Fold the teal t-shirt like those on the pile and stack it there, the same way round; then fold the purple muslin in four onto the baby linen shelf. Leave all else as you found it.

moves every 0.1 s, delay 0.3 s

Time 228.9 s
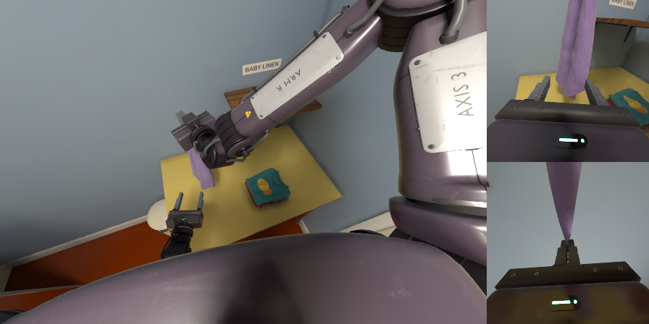C556 R452583345437514576424509436002e551512309 L450650310498517598600499503069e426606178

Re517526510
Re517528509
Re515528507
Re513529505
Re514530505
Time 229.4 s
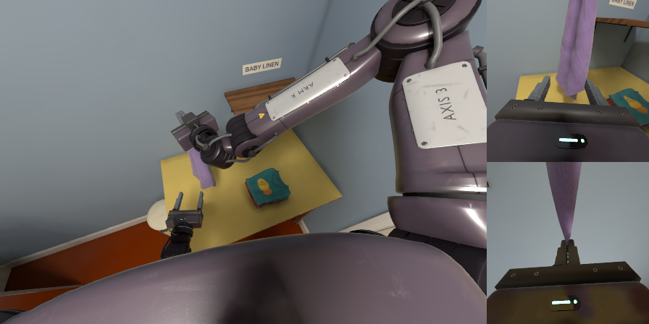C556 R452583345437514576424509436002e560524314 L450650310498517598600499503069e426606178

Re512530503
Re511532501
Re510533499
Re510536498
Re508536497
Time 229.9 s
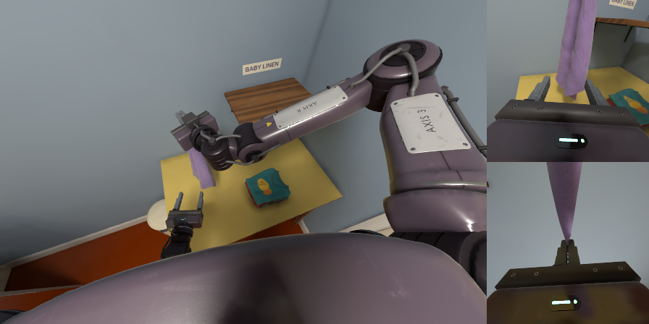C556 R452583345437514576424509436002e568540317 L450650310498517598600499503069e426606178

Re506536496
Re505536493
Re504537491
Re502535490
Re501536488
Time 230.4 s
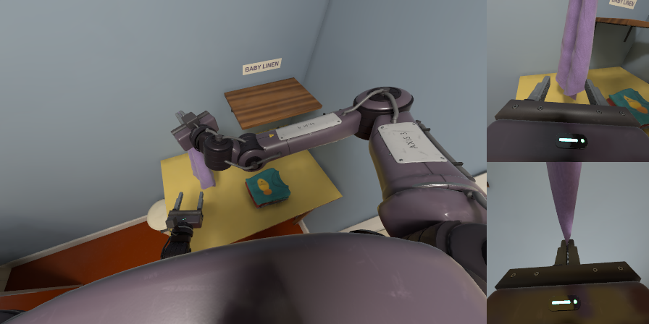C556 R452582345437514576424509436002e574564315 L450650310498517598600499503069e426606178

Re500535486
R501499498501498500500e503525488 L500500498500501501500
R502499496501496500500e508511492 L500500498500502501500
R503499495500495500500 L499500498501503500500
R503498495500494500500 L499500498501504500500
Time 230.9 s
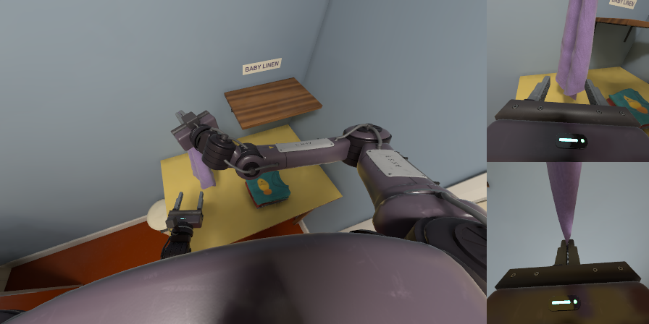C556 R452583345437514576424509435002e575582309 L450650310498517598600499502069e425606178

R503499495500493499500 L499500497500504500500
R504499495500492499500 L499500497500504500500
R504499494500492500500 L499500497500504500500
R504499493500492500500 L498501497500504500500
R504498494500492500500 L498501497500505500500
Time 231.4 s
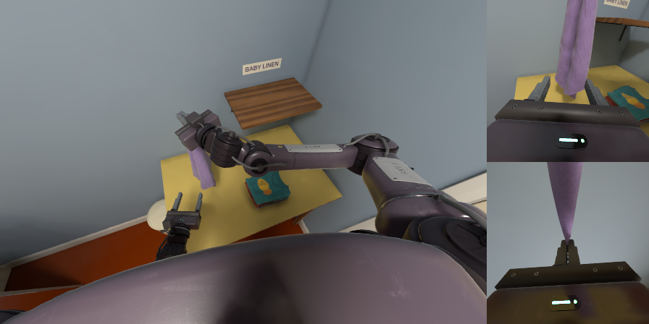C556 R453582344430514570431510428002e581582306 L449650310503517599600500497069e422604178

R504499494500491500500 L498501497500506500500
R504499493499490500500 L498501497500506500500
R505499493499490499500 L498500497500505500500
R506499492500490499500 L498500496500505500500
R506498492500490500500 L498501496500506500500
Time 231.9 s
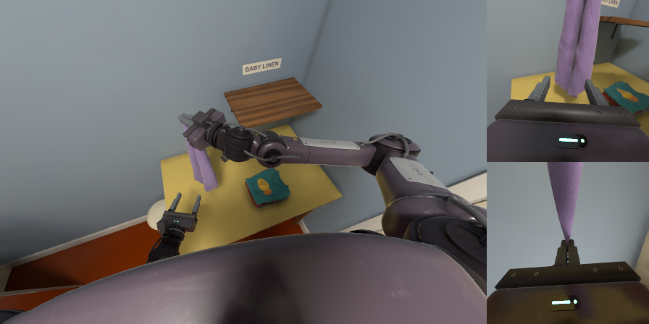C556 R455582341420514558443510418002e589579304 L448651308512517598599500487069e415602178

R505498492500490500500 L498501496500506501500
R505498492500490500500 L497501496500506500500
R505499492500489500500 L497501496500506500500
R505498492500489500500 L498501496500506500500
R506498493500489499500 L498501496500507500500
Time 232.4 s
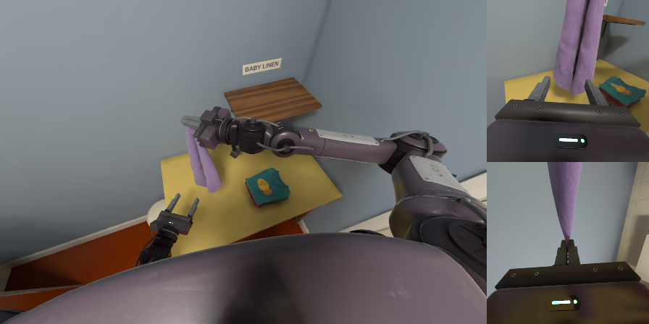C556 R457582338410515542459509409002e596575302 L446652307523517596597500477069e408598180

R507498492500489499500 L497501496501507500500
R507499492500489500500 L497501496500506500500
R506498492500489500500 L498500496500506500500
R506498492500490500500 L498500496500506501500
R506499492500490500500 L497501496500506501500
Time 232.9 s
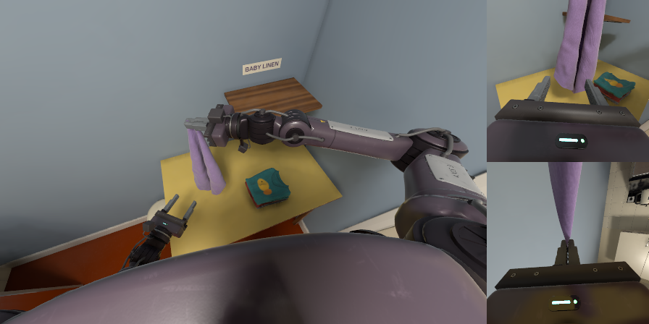C556 R461581333403516520481509402002e601570300 L444653305536517592593500464069e400594182

R506499492500490500500 L498501496500506500500
R506499492500490499500 L498501496500506500500
R506498493500490499500 L498501496500505500500
R506498493500491500500 L498501496500505500500
R506499493500491500500 L498500496501505500500
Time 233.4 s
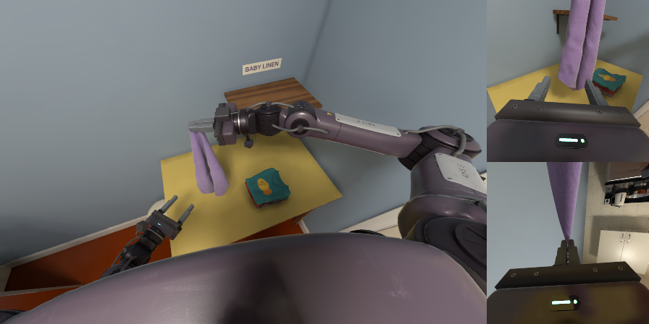C556 R464581330401516501500509400002e603568299 L443654303546518587589500454069e395591185

R506499493500492500500 L498500496500505500500
R505499493500492500500 L499501496500505500500
R505499494500492500500 L499501497500504500500
R505498495500493500500 L499500497500504500500
R505499494500494500500 L499500497500504500500
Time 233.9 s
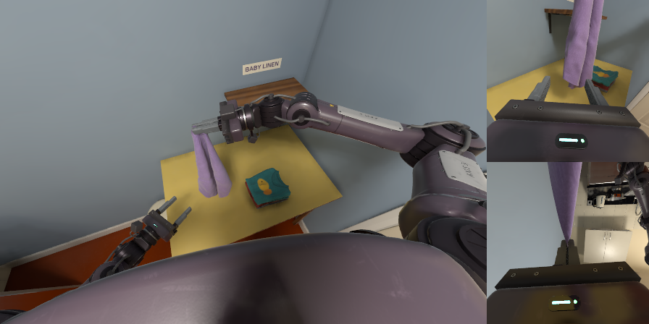C556 R466580326403517485517509402002e603566300 L441654302554517582584500445069e391589188

R505499494500494500500 L499500497500504500500
R505499495500494500500 L499500497500503500500
hold
R501499498
hold
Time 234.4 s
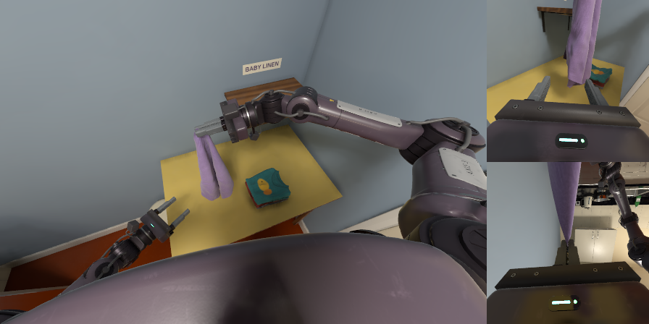C556 R469580324405517472529509405002e602565301 L440655300560517578579500439069e389587190

hold
hold
hold
hold
hold
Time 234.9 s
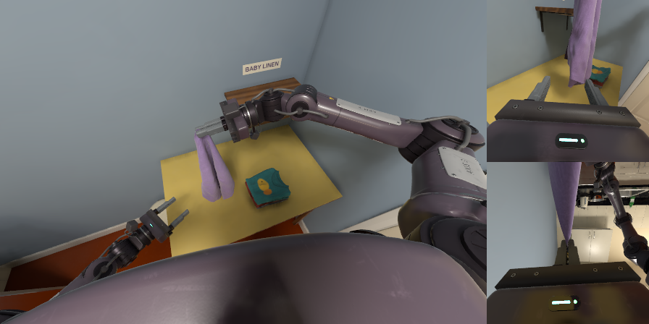C556 R469580323406517471531509405002e601565301 L440655300561517578579500439069e389587190

hold
hold
hold
hold
hold
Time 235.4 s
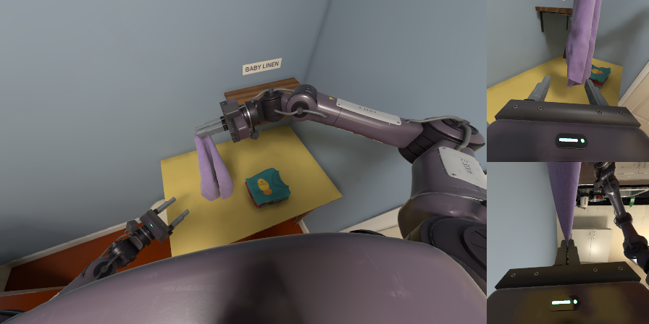C556 R469580324406517471531508405002e601565301 L440655300561517578579500439069e389587190

hold
hold
hold
hold
hold
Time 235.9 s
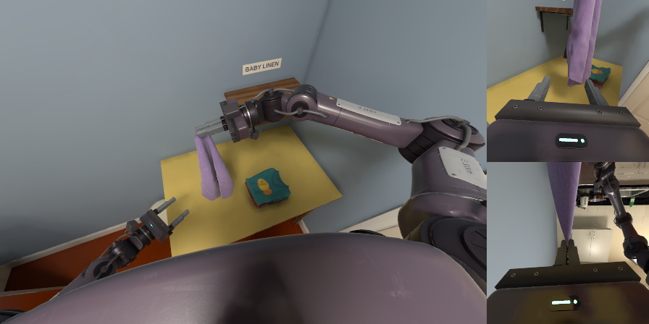C556 R469580324406517471531508405002e601565301 L440655300561517578579500439069e389587190

hold
hold
hold
hold
hold
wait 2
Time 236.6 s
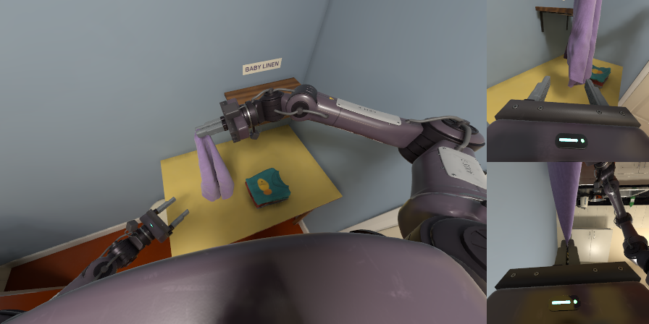C556 R469580324406517471531508405002e601565301 L440655300561517578579500439069e389587190

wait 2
R502499497500498500500 L500499499500502500500
R502498496500497499500 L500499500500504500500
R502498495500497499500 L500499500500505500500
R502498495500496500500 L500499500501505500500
R502498494501496500500 L500499500501505500500
R503498493501496500500 L500498501500506500500
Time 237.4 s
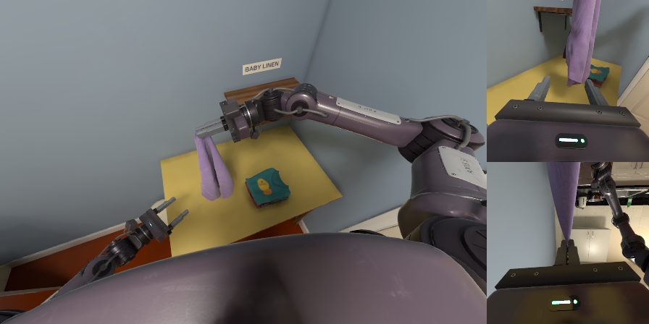C556 R469580323407518468533508406002e601564302 L440655300563517576577500436069e388587192

R503497492500495500500 L500498501500506500500
R503497493500494500500 L500499501500506500500
R503498493500494500500 L500499500500507500500
R503498493500495500500 L499498501500508500500
R503497492500495499500 L499498501500508500500
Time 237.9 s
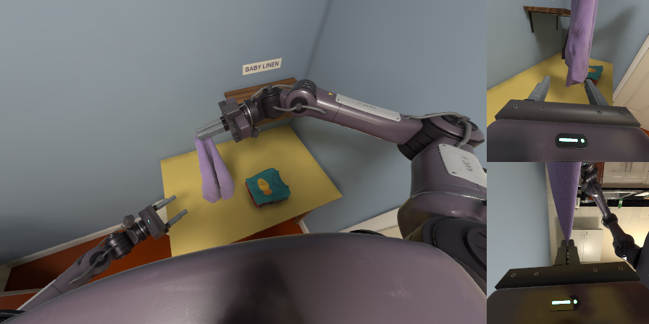C556 R470579320410518461541509409002e600563303 L440655301571517568569500428069e385586197

R503497491501494499500 L500498501500507500500
R504497491501494500500 L500498500501507500500
R504497491500494500500 L499499501501508500500
R504497492500494500500 L499498501500508500500
R503497492500494500500 L499498501500508500500
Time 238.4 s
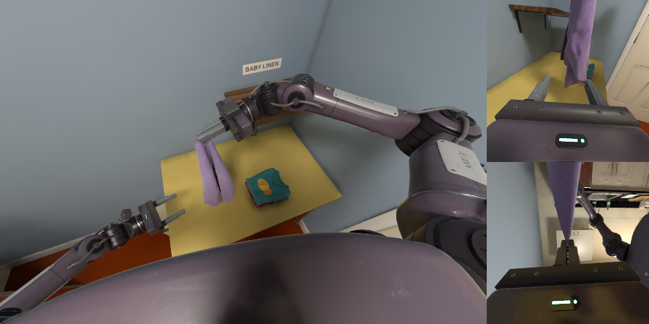C556 R471578316415519451551509414002e598561304 L439654302580516558558500419069e383586204

R504497492500493500500 L499499500500508500500
R504497492500493500500 L499498501500508500500
R503496492501494500500 L500498501500508500500
R504497492501495499500 L500498500500508499500
R504497492500495499500 L500498500500508499500
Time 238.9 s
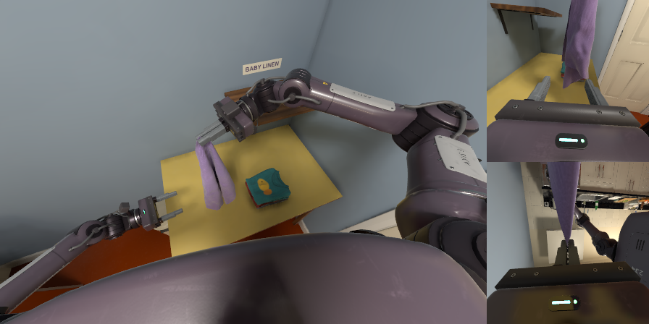C556 R473576312421519441561509421002e596559307 L438654303588516545545500411069e381586213

R504497492500494500500 L499498500500507500500
R504498492500494500500 L499498500500507500500
R503497493500495500500 L500498500500507500500
R503497494500495500500 L500498501501506500500
R504498494500495500500 L500499500500506500500
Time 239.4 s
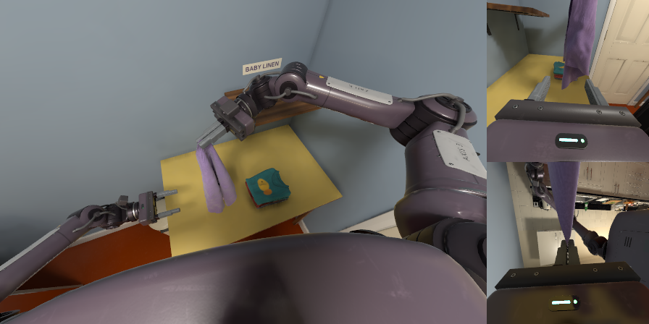C556 R474575309427520434568508427002e594556308 L437653304593515533533500406069e380586221

R504498494501496500500 L500498500500506500500
R503498494501496500500 L500498500500505500500
R503498494500496500500 L501499500500504500500
R503498495500497500500 L501499500500504500500
L501498499
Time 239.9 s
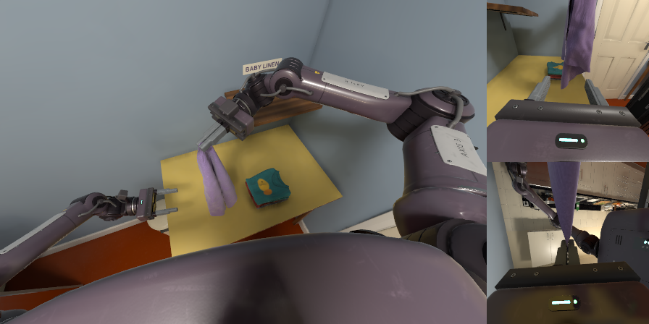C556 R475574306434521428574508434002e592554309 L436653304597514521521500402069e380585231

R502499498
hold
hold
L501499499
hold
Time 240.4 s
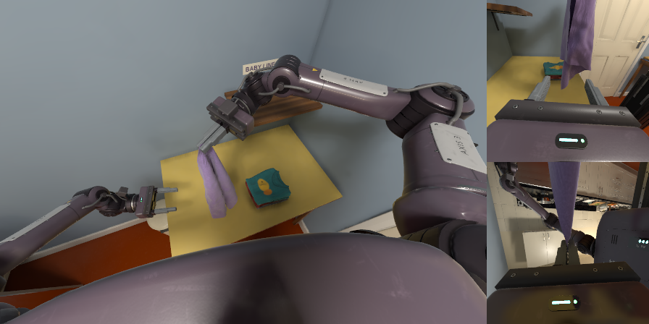C556 R476574304437521425577508437002e590553310 L436653304598514516516500401069e380584236

hold
L506499500500499501497
L511498500500497502492
L513498500500496502500
L514497500500495502488
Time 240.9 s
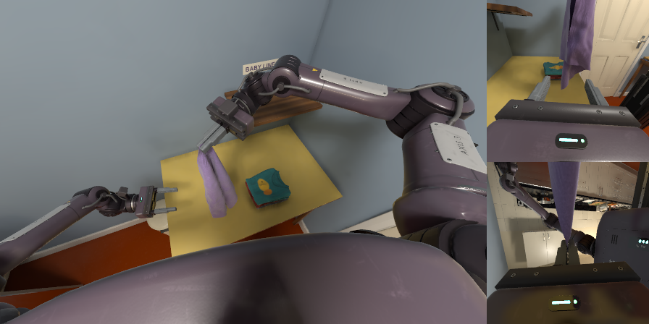C556 R476574304437521425577508437002e590553310 L437652305598514517517500401069e380585235

L516497501500494502500
L517497502499494502494
L517497503499494502500
L517497503500494502494
L517498502500494502500
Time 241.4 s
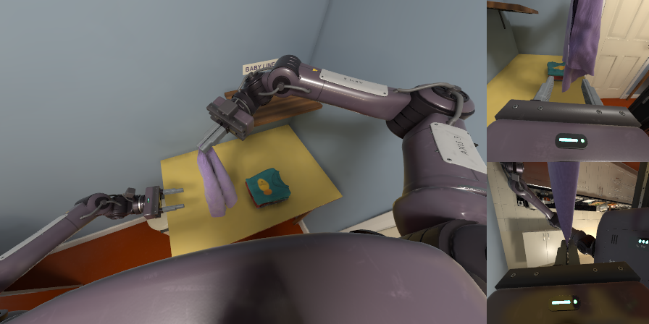C556 R476574304437521425577508437002e590553310 L444652306595518526526500403049e380587225

L517498501499494502495
L516497501499494502500
L515497501500495502496
L513498501500496502500
L510498501500496502500
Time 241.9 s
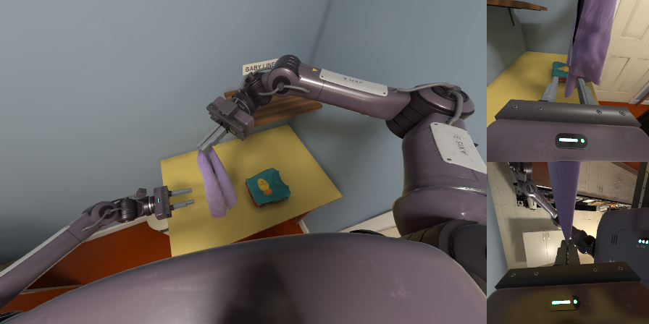C556 R476574304437521425577508437002e590553310 L452651308591522535536500407038e381588219

L506498500
hold
L501499499500500500500
hold
hold
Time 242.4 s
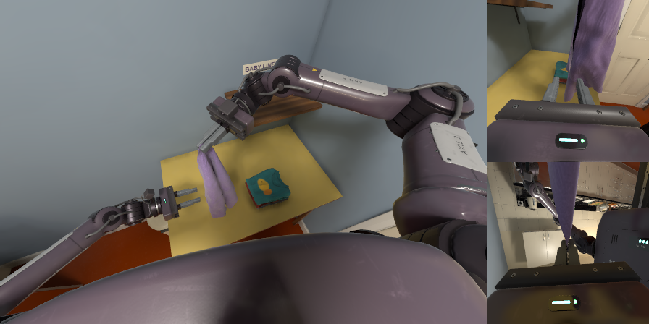C556 R476574305437521425577508437002e590553310 L457650309588524541542501409034e382589216

L503500500
L505500501
L506500501
L507501501500500500497
L508501502
L508501502
L509501502
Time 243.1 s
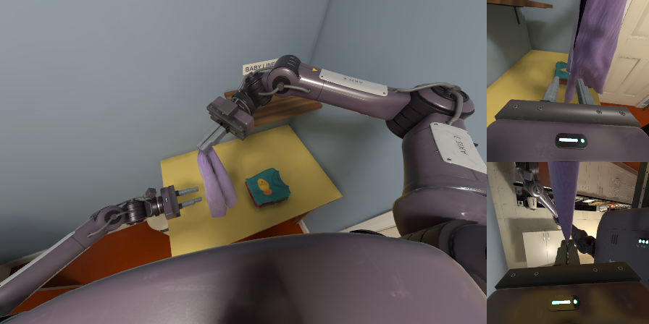C556 R476574304437521425577508437002e590553310 L458650309588524541542501409034e383590216

L509501503
L509501503
L509501503
L508501502499500500500
L508501502499500500497
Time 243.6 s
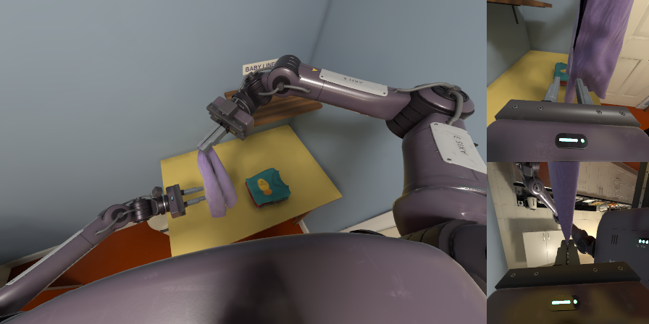C556 R476574304437521425577508437002e590553310 L463651311588524541542501409031e385594218

L507501502
L507500502
L506500501
L505500501
L503500500
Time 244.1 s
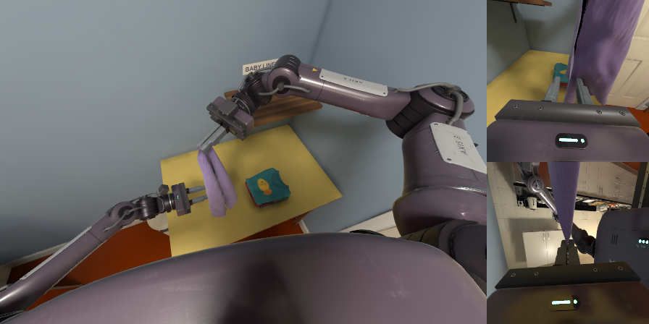C556 R476574304437521425577508437002e590553310 L467652313588524540542500409031e387596220

hold
hold
L501499499
hold
hold
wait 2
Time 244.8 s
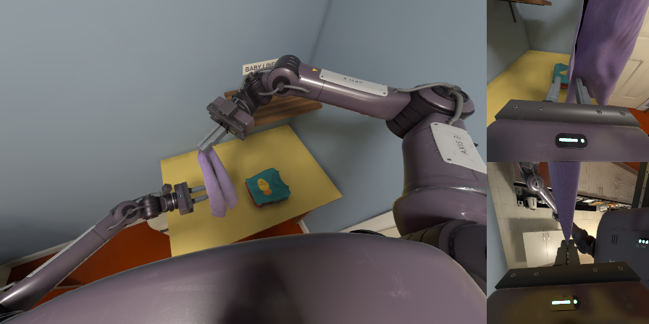C556 R476574304437521425577508437002e590553310 L468653314588525540542500409028e387597221

hold
L499500498
L497500497500500500492
L497500498
L498500498
L499500498
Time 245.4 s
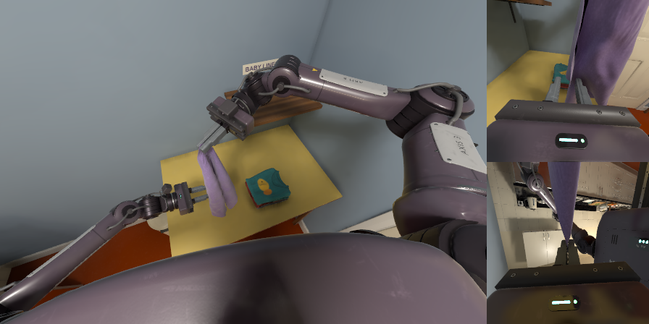C556 R476574304437521425577508437002e590553310 L468653314588524540542500409028e387597220

hold
L500499499500500500489
hold
hold
L501499499500500500492
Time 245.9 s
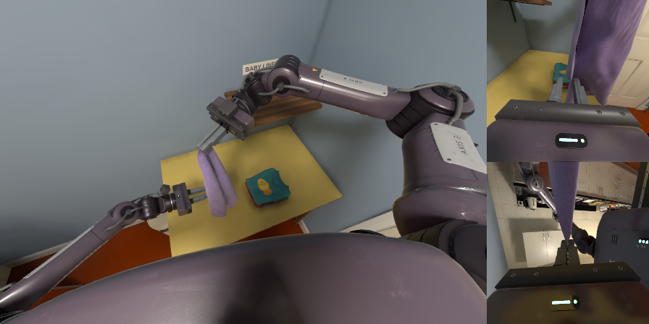C556 R476574304437521425577508437002e590553310 L467653313588524540542500409013e387596220

hold
hold
hold
hold
hold
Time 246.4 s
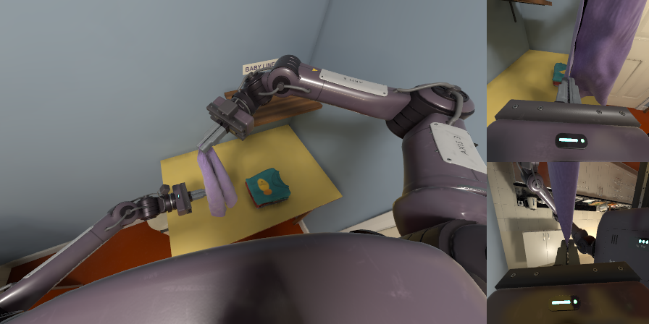C556 R476574304437521425577508437002e590553310 L467653313588524540542499409002e387596220

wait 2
R503498500501500499500 L497498498500500501500
R506498501502501498500 L493496497500500502500
R507498501503501498500 L491494496499501502500
R508498502504501498500 L492494496499501502500
R508497503504501498500 L491494496499500503500
R508498502504501498500 L490493496499500503500
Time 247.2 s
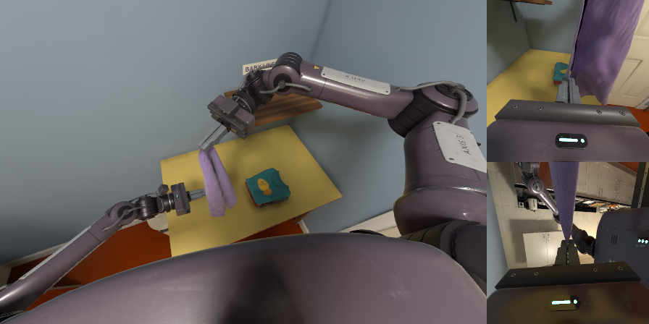C556 R477573305437523426577508436002e591552310 L465652313588526540542500409002e386595219

R508498502504501498500 L489492496499501503500
R508499503504501497500 L490492495499501503500
R508499504505501497500 L489492496499500504500
R509499503505501497500 L488492496499500504500
R509500503505501497500 L488491495499501504500
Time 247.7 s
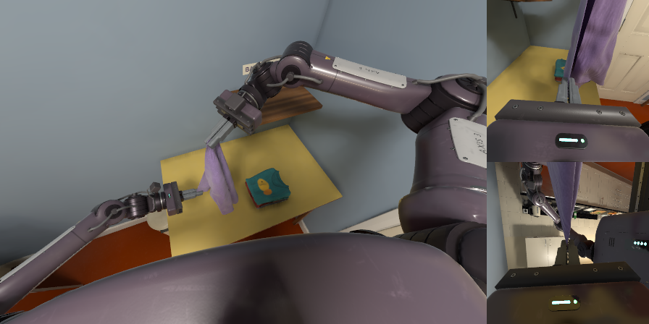C556 R480573307436531430576510435002e594547308 L460649311587531539541500409002e382589218

R509500504505501497500 L488490494498501503500
R509501504505501497500 L488489495498501504500
R509502504505501497500 L488489495499501504500
R509503504506502497500 L488489495499500504500
R509504504506502497500 L488488495498500504500
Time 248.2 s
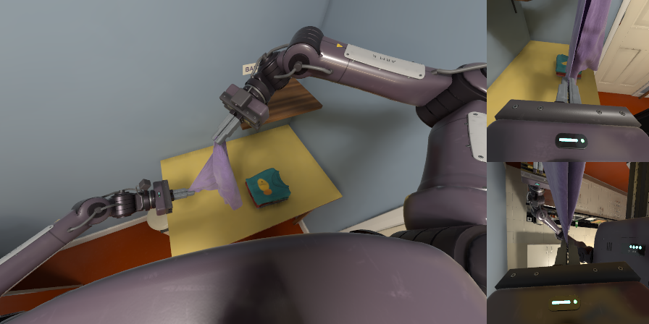C556 R485573310437541434575511435002e596542307 L453644309585538537540500408002e378581216

R509504504506501497500 L488488494498501504500
R509505505506501496500 L488488494499501505500
R509505505506502496500 L487488495499501505500
R508505504506502496500 L487488495498501504500
R508507504506502496500 L488488495498501504500
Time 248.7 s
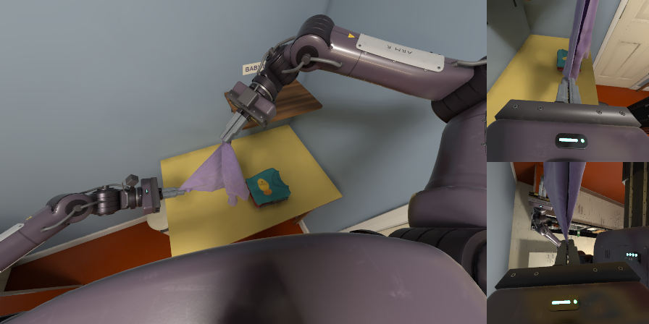C556 R489575313437551441574514434002e598538305 L446638307582546535539500408002e374571214

R509508505506502496500 L488489494498501505500
R508509505506501497500 L488489494498500505500
R508510505506501497500 L489488494498500505500
R507511504506502496500 L490489494498501505500
R506511504507502496500 L489489495499501504500
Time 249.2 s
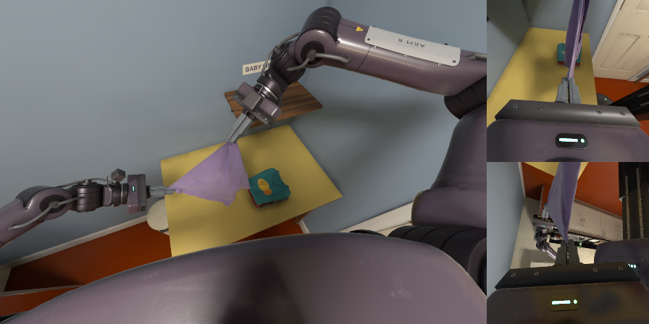C556 R493579316440562450572516433002e599534303 L439632305578554532537501407002e371560213

R506511504507502496500 L490489495499501504500
R506512504506502496500 L490489495498500505500
R506513504506502497500 L491490495498500505500
R505514505506502497500 L491490495498501505500
R505514504506502496500 L492490495498501504500
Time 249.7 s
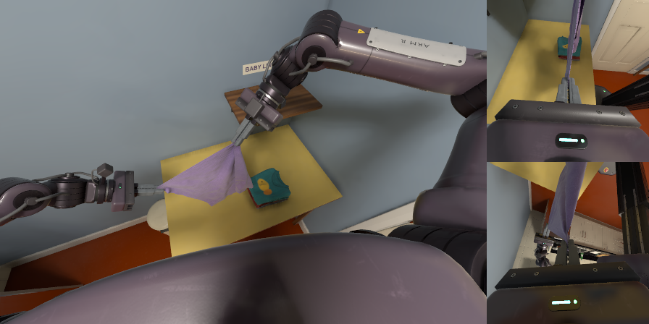C556 R495586319443571459572519433002e600533302 L433626303574561529536501407002e371548213

R504514503506502496500 L492490496499500504500
R504514503505502496500 L493491496499500504500
R504514503505502496500 L493492495498501504500
R503514503505502496500e497497502 L494492496498501504500
R503514503505502496500 L494492496499500504500
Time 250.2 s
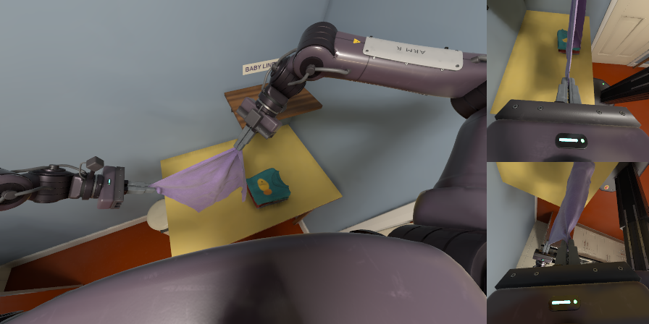C556 R496594321446578469571523433002e600534302 L428620301569568527535501406002e371539212

R503513503505502497500 L495492496499500504500
R503513503505502497500 L495492496499500504500
R503513503505502497500 L495493497499500504500
R503512502504502496500 L496493497499501504500
R502512502504502496500 L496493496498501503500
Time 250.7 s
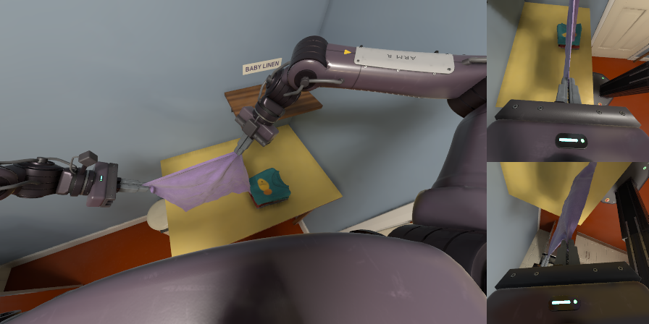C556 R496602323450584478570525433002e599534303 L426615300564573524534500406002e373534211

R502512502504502497500 L496494497499500503500
R503511501504502497500 L496494497499500503500
R503509501503501497500 L497494497
R504506501502501498500
L498498498500500501500
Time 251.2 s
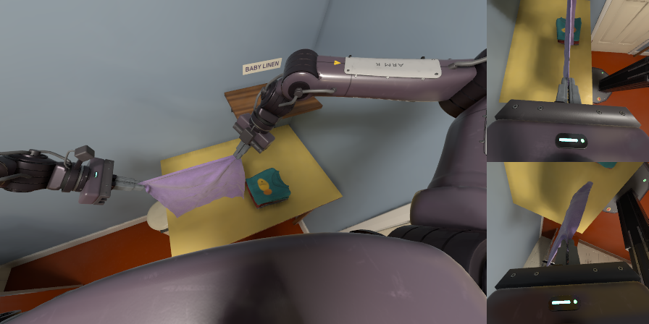C556 R495608324453587485570527434002e597534305 L425613300560577522533500406002e373533211

hold
hold
hold
R504500500
hold
